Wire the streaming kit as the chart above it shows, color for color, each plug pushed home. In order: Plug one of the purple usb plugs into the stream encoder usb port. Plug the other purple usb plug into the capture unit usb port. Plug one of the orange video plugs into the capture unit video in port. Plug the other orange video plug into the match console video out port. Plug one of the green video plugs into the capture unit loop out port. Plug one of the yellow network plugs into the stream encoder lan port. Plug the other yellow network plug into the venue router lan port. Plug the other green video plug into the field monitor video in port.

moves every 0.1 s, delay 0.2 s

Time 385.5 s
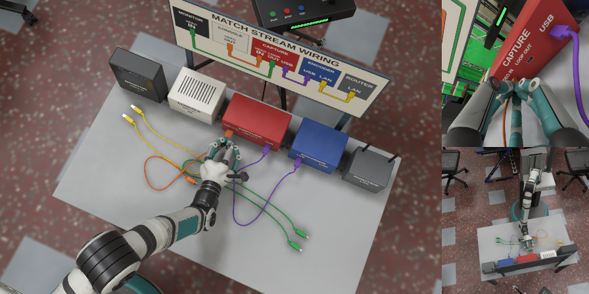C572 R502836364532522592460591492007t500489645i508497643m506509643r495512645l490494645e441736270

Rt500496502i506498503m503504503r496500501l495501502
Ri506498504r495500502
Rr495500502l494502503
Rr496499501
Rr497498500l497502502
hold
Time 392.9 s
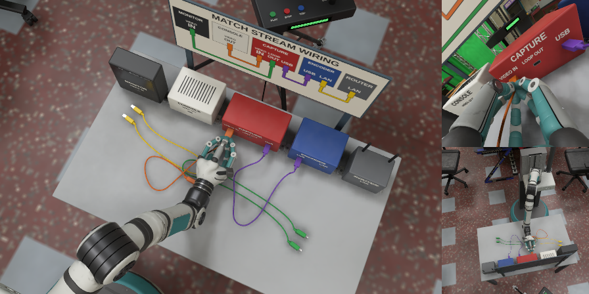C572 R501839366541513590493599489001t500492645i511496647m505506645r496508646l491497644e440742275

R501499507
R500499504499499499500
R498499501499499499500
R497498499498499500500t500519486l527509478
R497498499496498500500t500514490i476508482m487483484r512481483l521507485
R498498498494497500500t500504497i489504493m496494495r504493494l508502495
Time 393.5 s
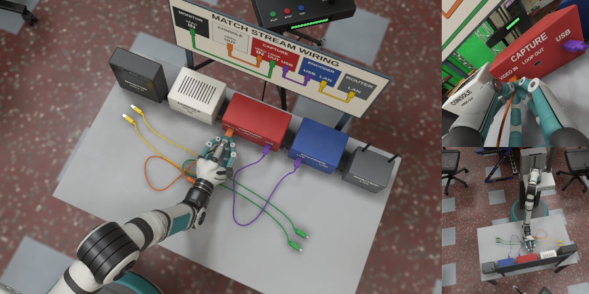C572 R501839366541513590494599488001t500492645i511496647m505506645r496508646l491497645e439741275

R499497498492496500500t500493501i503499499m504506501r496505500l494498501
R499497497492496500500t500495502i501500500m503505502r497503501l496499502
R501496495491495499500t500492501i504499500m505508502r495506501l492498502
R504495493489494498500t500496500i502500500m503504501r497503501l496499501
R507491493488493498500t500495500i505499500m504505500r496505500l495498500
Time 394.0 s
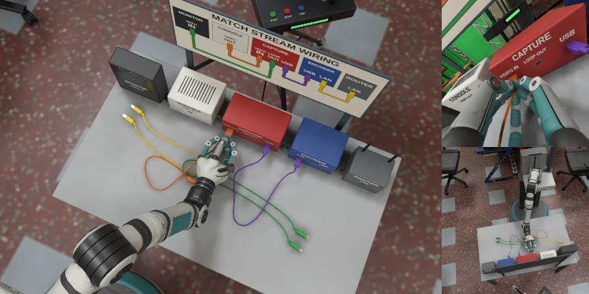C572 R500838365536524590495597476010t500486646i513495646m507510646r493511646l488496646e439735272

R508489492487493498500t500499500i502500500m501501500r499502500l498500500
R510484489486492498500t500496500i505498500m503503500r497504500l496499500
R510478487485491498500t500494500i507498500m504505500r496505501l493498500
R508472487485490498500t500493500i508497500m504506500r496506500l493497499
R505468489486491498500l495498500
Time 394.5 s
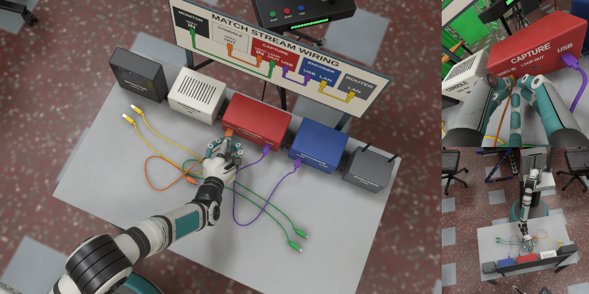C572 R504833361526543586503589454023t500480646i518494646m511515646r489516646l481494647e438726264

R502476492490494498500
R501489496495497499500m501501500
hold
hold
hold
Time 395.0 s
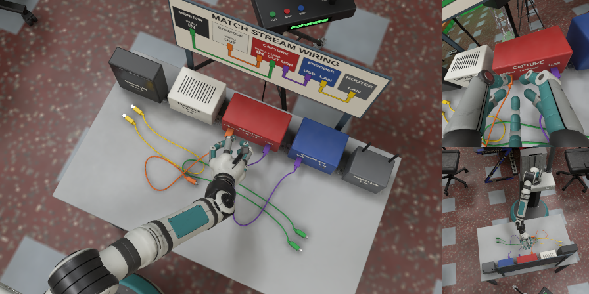C572 R506823357518557580511579440035t500474646i525492646m515521646r485521646l475492646e435719260

hold
B500502500
B499512500
B499528500
B498542501
B498546501
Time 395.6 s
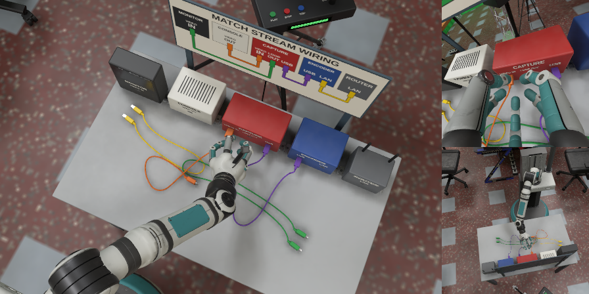C572 R504824358518557580511580441035t500474646i525492646m515521646r485521646l475492646e430719262

B498540501
B499525500
hold
hold
hold
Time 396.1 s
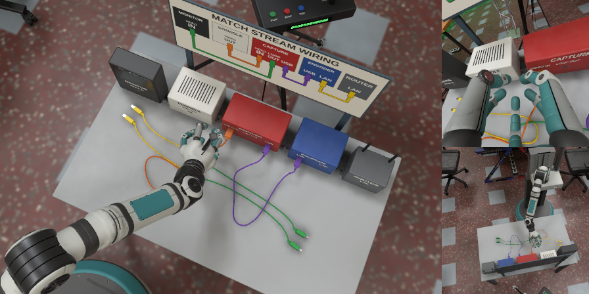C572 R484823366518557580512579440035t500474646i525492646m515521646r485521646l475492646e414720269

hold
hold
hold
hold
hold
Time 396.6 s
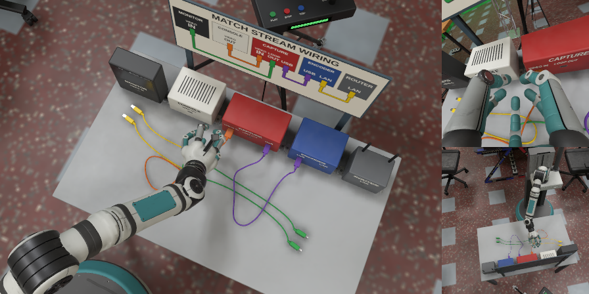C572 R486823365518557580511580440035t500474646i525492646m515521646r485521646l475492646e415719268

R497491494498504499500t500498500i501500500m501502500r498501500l498499500
R494482489496509497500t500497500i502499500m502503500r498502500l497499500
R491479486494514496500
R490484485492517496500
R490488485489519498500
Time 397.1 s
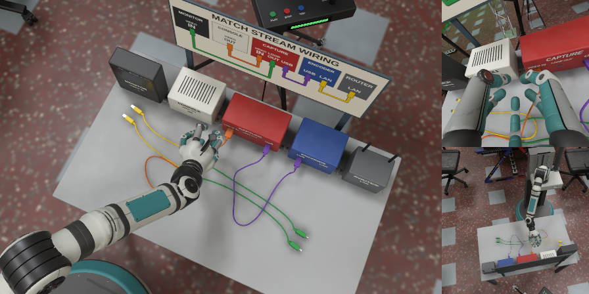C572 R485819363526560576508577437039t500472646i526491646m516523646r484522646l474491646e408712266

R490491485488518499500
R492494487489517500500
R492498487489516500500
R492501486487519499500
R491504483485522499500
